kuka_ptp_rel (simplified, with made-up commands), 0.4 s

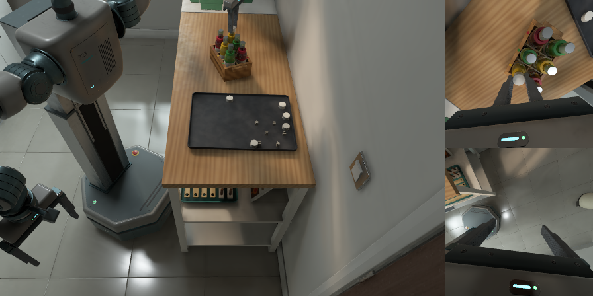R joints 5 101 6 113 105 -95 24, 413 -553 1150, 0 0 -100, 0 -100 0, 128. L joints 98 103 -92 105 -90 96 0, 345 681 1046, 1 1 -100, -5 -100 -1, 32. Torso joints 764. Base. Camera 903 -629 1941, -24 54 -80, 89 45 4

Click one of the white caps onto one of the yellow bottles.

R: PTP_REL {A1 1.12, A2 -0.40, A3 -0.42, A4 -0.10, A5 -0.05, A6 -0.73, A7 -0.15}
L: PTP_REL {A1 0.99, A2 -0.10, A3 2.29, A4 0.26, A5 0.60, A6 3.12, A7 0.36}
L: GRIP(0.0)
SET_torso({t1 -2.4})
